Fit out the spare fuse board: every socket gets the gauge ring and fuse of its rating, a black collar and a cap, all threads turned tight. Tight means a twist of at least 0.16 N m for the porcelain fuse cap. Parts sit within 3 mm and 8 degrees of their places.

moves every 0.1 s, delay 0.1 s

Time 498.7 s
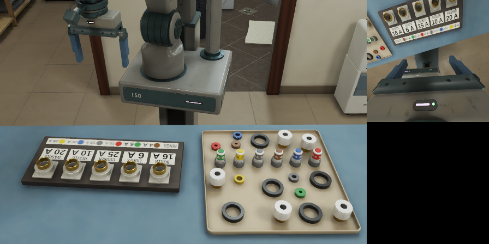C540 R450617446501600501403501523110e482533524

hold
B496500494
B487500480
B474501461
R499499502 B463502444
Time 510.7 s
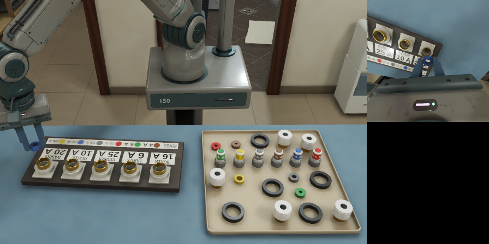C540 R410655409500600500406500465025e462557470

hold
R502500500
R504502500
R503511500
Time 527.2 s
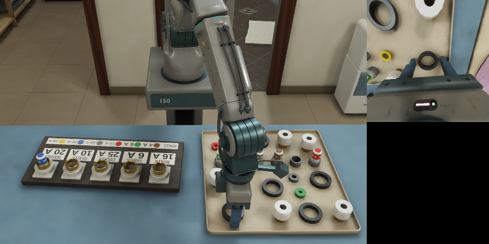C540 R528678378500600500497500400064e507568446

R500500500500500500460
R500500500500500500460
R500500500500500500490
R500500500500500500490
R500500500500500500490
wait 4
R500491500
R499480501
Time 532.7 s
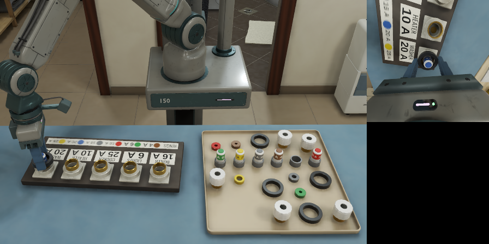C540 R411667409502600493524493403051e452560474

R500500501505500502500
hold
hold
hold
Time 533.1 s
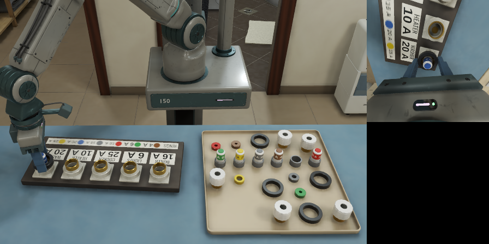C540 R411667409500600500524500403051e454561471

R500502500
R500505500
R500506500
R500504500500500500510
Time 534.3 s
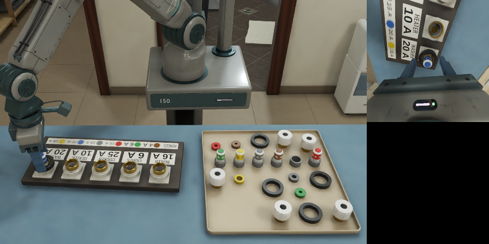C540 R411665409500600500524500403061e454561471

R523472498
R539481496500499500500
R551490494500497500500
R555495495500496500500
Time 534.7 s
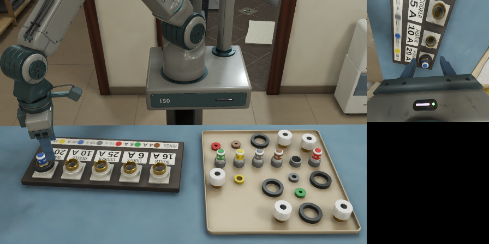C540 R422655408500600500525500403061e460554475

R555499495500496500500
R557500494500496500500
R557500494500496499500
R556500495500496499500
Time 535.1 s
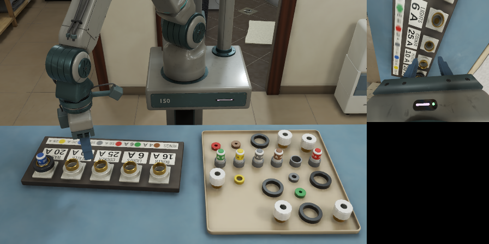C540 R445654406500600500531500405051e471549476

R556500495500496500500
R557500494500496500500
R557500494500496500500
R556500494500496499500
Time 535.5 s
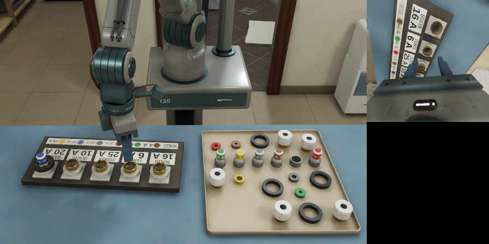C540 R468654404500600500536500407051e479546477

R556500494500496499500
R556500494500496500500
R557500495500495500500e522500494
R556500495500496500500
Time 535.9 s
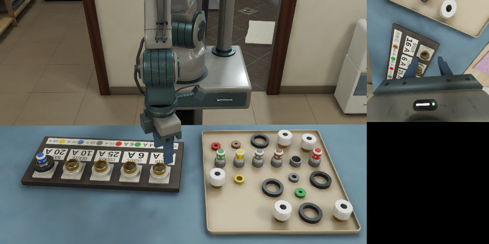C540 R491654402500600500541500409051e487545475

R555502494500496499500
R554506494500496499500
R546514495500497500500
R536520497500498500500
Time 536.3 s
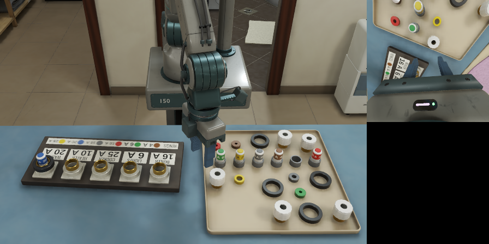C540 R513656400500600500547500412051e495546471

R520520498
R507516499
R501509500
hold
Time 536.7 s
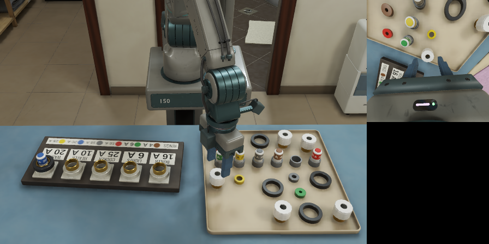C540 R520663399500600500548500412051e499550466

hold
hold
R499506500
R499513500
R499519500
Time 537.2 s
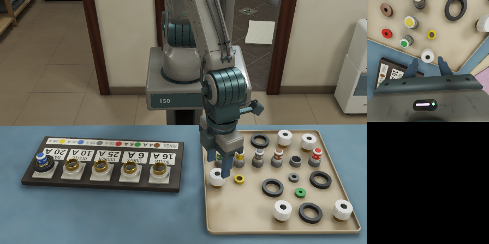C540 R521664399500600500548500412051e499550465

R500520500
R500517500
R500512500
R500506500
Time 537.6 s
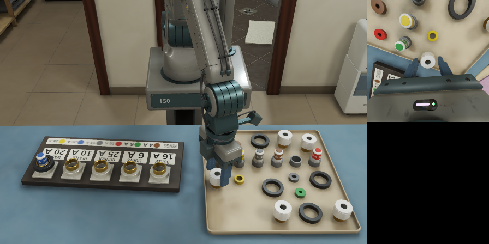C540 R520672399500600500548500412051e499553461

hold
hold
R500500500500499500460
R500500500500499500460
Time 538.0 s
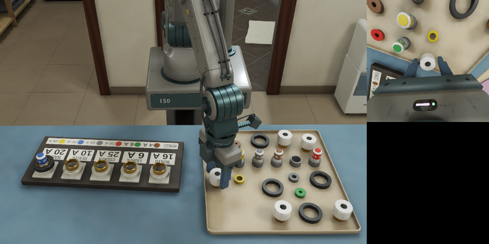C540 R520673399500600500548500412051e499554460

R500500500500500500460
R500500500500500500490
R500500500500500500490
R500500500500500500490
hold
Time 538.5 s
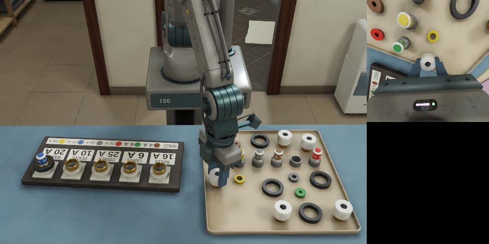C540 R520673399500600500548500412035e499554460

hold
R500491500
R499480500
R497465501
R494455501500499500500
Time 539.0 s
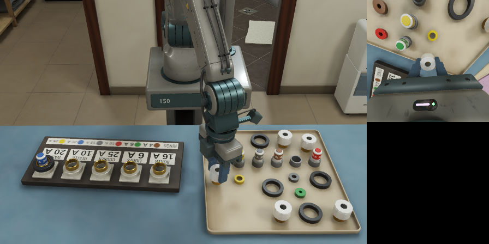C540 R520668399500600500548500412035e499552462

R485450501500497500500
R475453503500497500500
R462463504500497500500
R454474504500497500500
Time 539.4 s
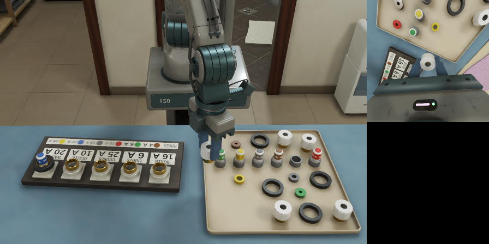C540 R513649400500600500551500414035e496545473

R447486505501496500500
R444494505501496500500
R443499506500496500500
R443500506500497501500
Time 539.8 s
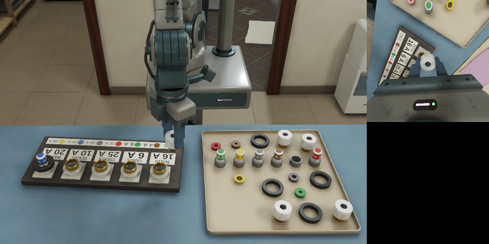C540 R491644402501600500556500417035e490543479

R443500506500497501500
R443500505500497501500
R443500505500497500500
R443500506500496500500
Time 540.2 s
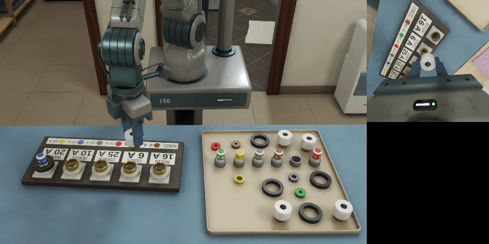C540 R468644404500600500559500420035e482543481

R443499506500496500500
R443500506500497501500
R444500505500497501500
R444500505501496501500
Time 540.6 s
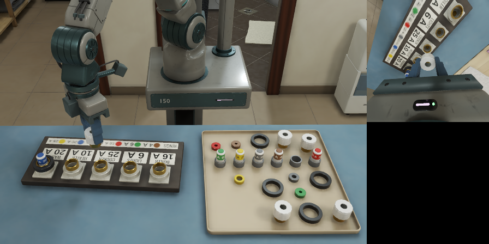C540 R445644406500600500563500423035e474545481

R443500506501496500500
R444501506500497500500
R447504505499497500500
R454508504500497501500
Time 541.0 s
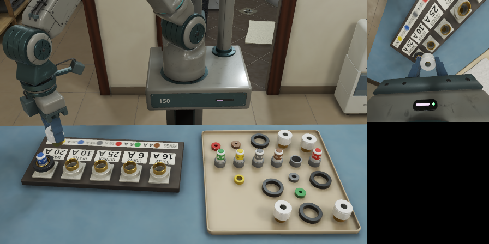C540 R422644408500600500567500426035e463550479

R469514503500497501500
R484517501500498500500
R495516500
R499513500
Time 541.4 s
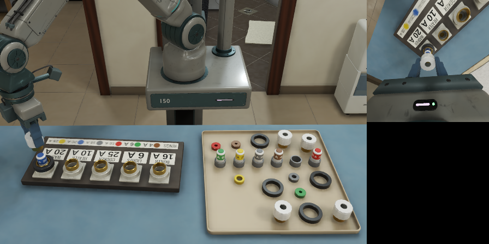C540 R411650409500600500570500428035e455556477

R500508501
hold
hold
hold
R501504500
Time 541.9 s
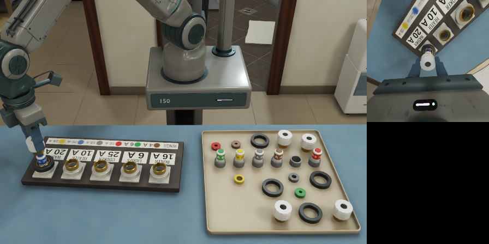C540 R411653409500600500570500428035e454557476

R502509500
R501513500
R500513500
R500513500
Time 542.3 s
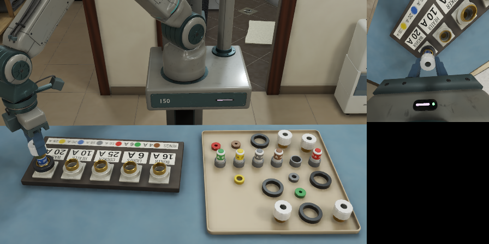C540 R411656409500600500570500428035e454558476

R501512500
R500509500
R500507500e495503501
R500505500e495502502
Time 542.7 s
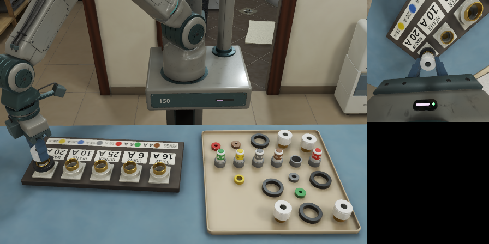C540 R411661409500600500570500428035e453559474

R500504500500503500500
R500502500500522500500
R500501500500543500500
R500501500499555500500
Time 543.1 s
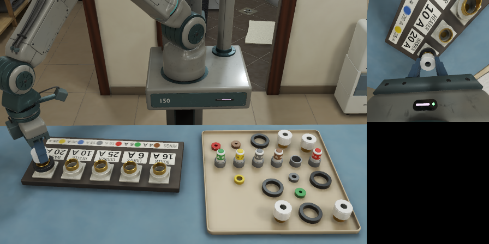C540 R411662409500600500555500416035e452560474

R500501500499558500500
R501501500499558500500
R501501500499557500500
R501501500499557500500
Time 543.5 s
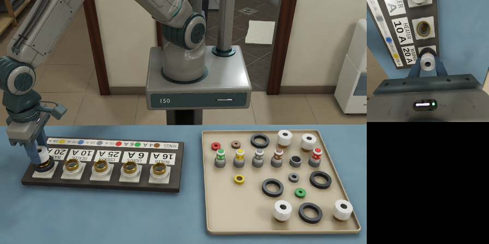C540 R411662409500600500477500403035e457559470

R501501500499558500500
R501501500499558500500
R501501500499557500500
R501501500498557500500
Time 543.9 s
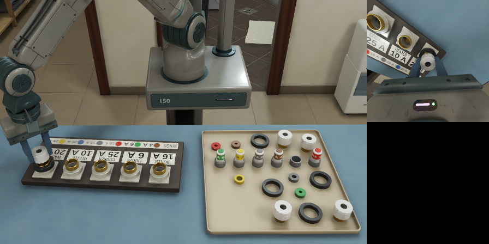C540 R411662409500600501414500449035e462559466

R501501500498558500500
R501501500498558500500
R501501500499557500500e516503487
R501501500499557500500
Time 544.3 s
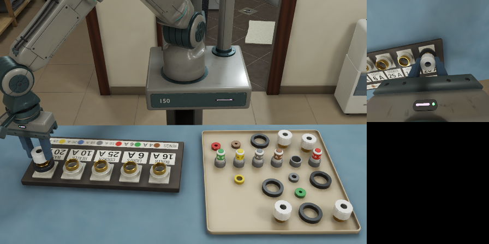C540 R411662409501600500404501527035e467560462

R501501500499557500500
R501501500499558500500
R501501500500558500500
R501501500499557500500
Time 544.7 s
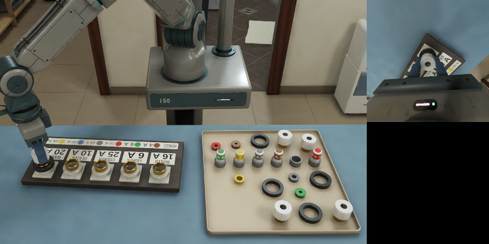C540 R411663409500600500453500589035e473562457

R501501500499557500500
R501501500499558500500
R501501500499558500500
R501501500499557500500
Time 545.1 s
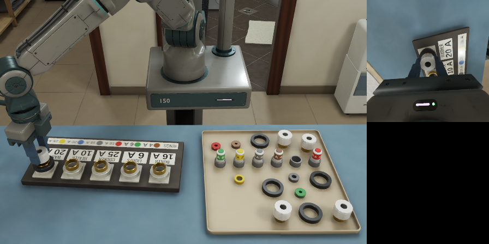C540 R411663409500600501532500595035e478565452

R501501500499557500500
R501501499499557500500e514512487
R501501499498557500500
R501500499498558500500
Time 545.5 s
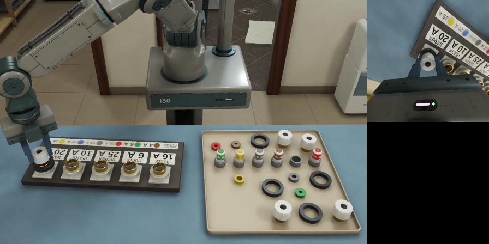C540 R411663409500600501590499543035e482569447

R501500500499558500500
R501500500499557501500
R501501500499557501500e514517485
R501500500499557500500
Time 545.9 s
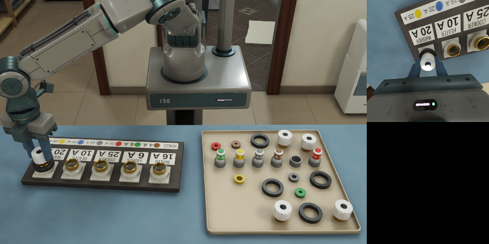C540 R411663409500600500593500464035e487574442

R501500500499554500500e512518487
R501500500500535500500
R501500500500514500500
hold
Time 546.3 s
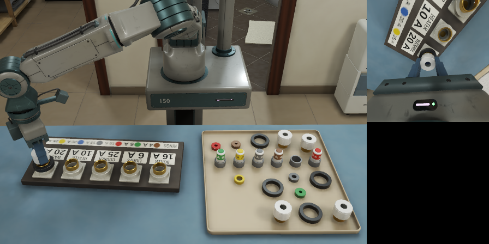C540 R411663409500600500556500417035e491581437

R501500500500500500500
hold
R501500500500500500513
hold
hold
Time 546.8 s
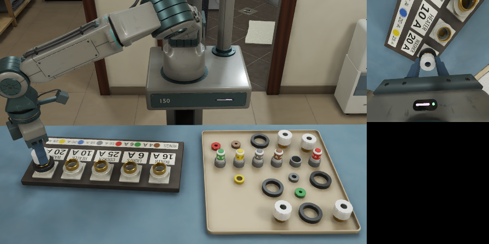C540 R411663409500600500555500416048e491581437

hold
R500500500500496500500
R500500500500477500500
R499500501500456500500
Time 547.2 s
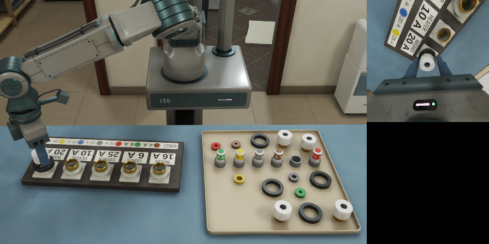C540 R411663408500600500559500419048e491581437

R499500501500445501500
R500500500500443501500
R501500500501442500500
R500500500501442500500e490488510
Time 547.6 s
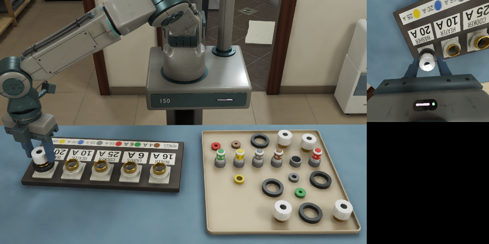C540 R411663409500600500598500482048e488575441

R499500500500442500500
R500500500500443500500
R500499500500443500500
R500499500501442500500
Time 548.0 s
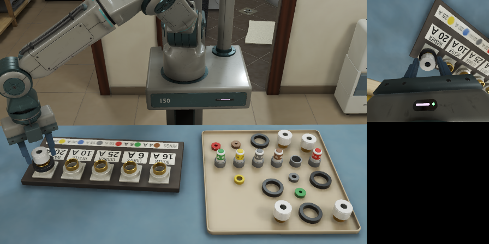C540 R411663409500600500581500559048e484570446

R500500500501442500500
R500500500500443500500e490492511
R500500500500443500500
R500499500500442500500
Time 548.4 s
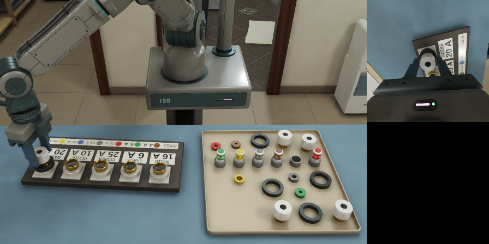C540 R411663409500600500513500599048e479566451

R499499500501442500500
R500500500501443500500
R501500500500443501500
R500500500500442500500
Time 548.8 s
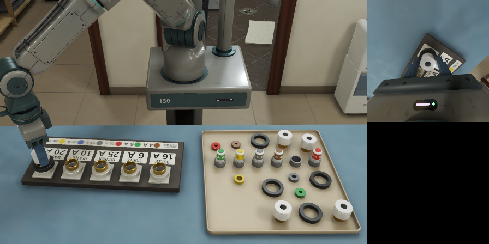C540 R411663409500600500437500577048e473563456

R500499501500442500500
R500501500501443500500
R500500500501443501500
R500500500501442501500
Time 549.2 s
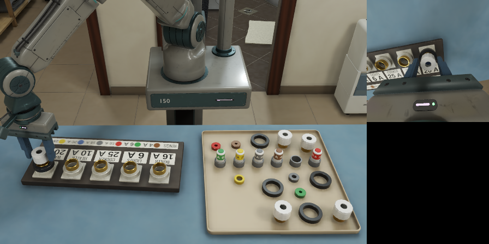C540 R411663409500600500400500507048e468560461

R500500500500442500500
R500500500501443500500e489499509
R499500500501443500500
R500500500501442500500
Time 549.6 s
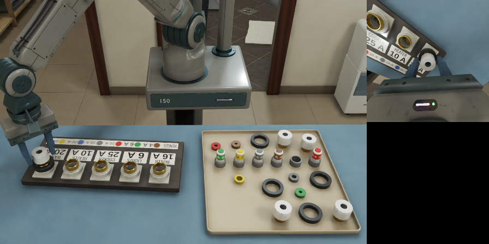C540 R411663409500600500426500432048e463559465

R500500501500442500500
R500500500500443500500
R500500500501443500500
R500500500501443500500
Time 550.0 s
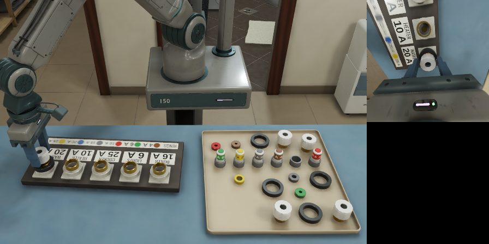C540 R411663409500600500498500400048e458559469

R500500500500442500500
R500500500500446500500
R500500500500465500500
R500500500500486500500
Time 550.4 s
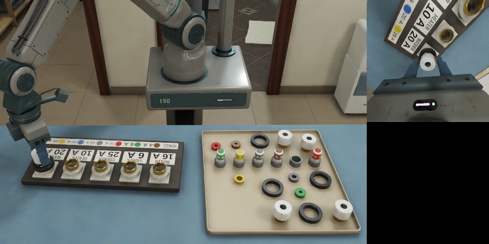C540 R411663409500600500568500427048e452560474

hold
hold
R500500500500501500460
R500500500500500500460
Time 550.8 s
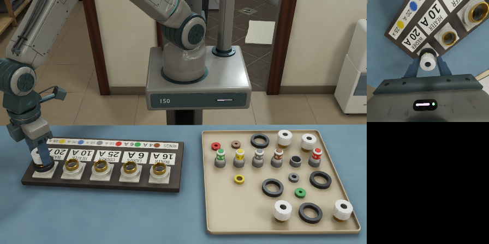C540 R411663409500600500572500431047e451560475

R500500500500500500463
hold
R500500500500504500500
R500500500500523500500
R500500500500543500500
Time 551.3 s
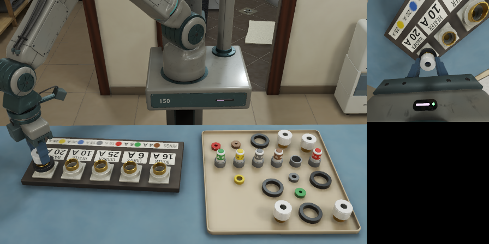C540 R411663409500600500571500430037e451560474

R500500500500555500500
R500500500499557500500
R500500500499557500500
R500500500499557500500
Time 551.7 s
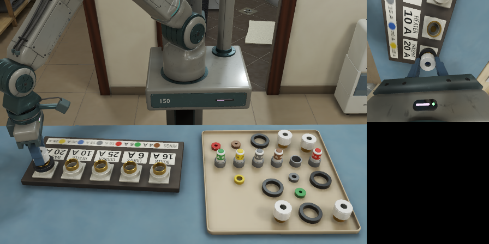C540 R411663409500600501510501401037e456560471

R500500500498557500500
R500500500498558500500
R500500500498558500500
R500500500499557500500
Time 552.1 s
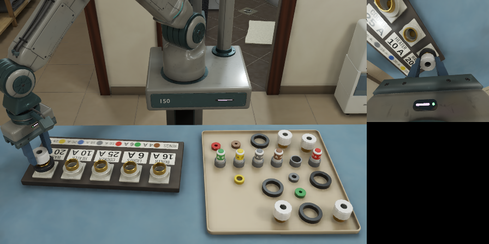C540 R411663409500600501435501424037e461560467

R500500500499557501500
R500500500499557501500
R500500500499558501500
R500500500499558501500
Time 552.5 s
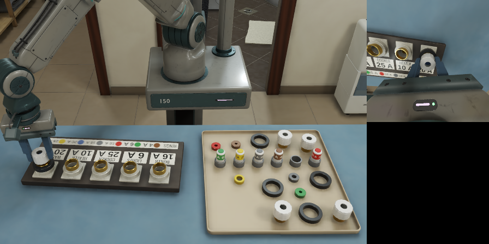C540 R411664409501600501400501494037e465560462

R500500500499557501500e516504487
R500500500499557501500
R500500500499557501500
R500500500499557500500
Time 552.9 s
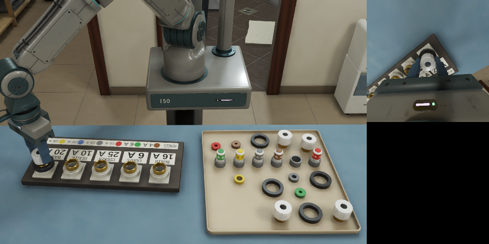C540 R411664409501600500427500568037e471562458

R500500500500557500500
R500500500500558500500
R500501500499558500500
R500501500499557500500
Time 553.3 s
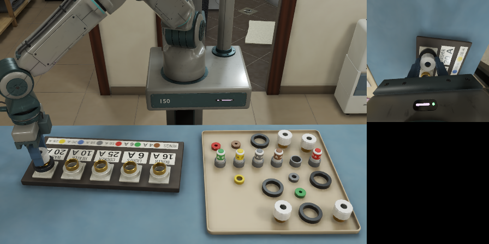C540 R411664409500600500499500600037e476565453

R500501500499557500500
R500501500499557500500e514511486
R500501500499558500500
R500501500499558500500
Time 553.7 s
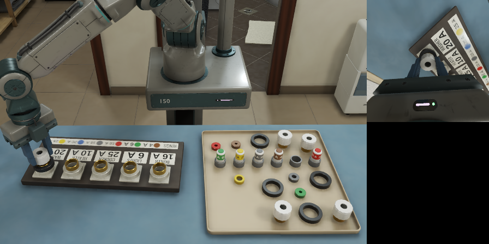C540 R411664409500600501571499570037e481569448

R500501500499557500500
R500501500499557501500
R500501500499558501500
R500501500499558501500
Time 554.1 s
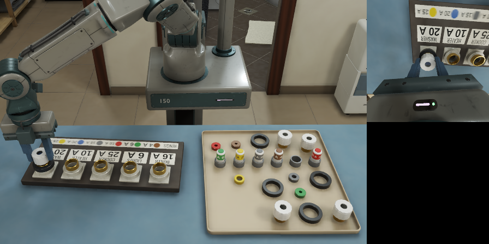C540 R411664409501600500600499497037e486573443

R500501500500557501500
R500501501500553500500e510516488
R500501501500535500500
hold
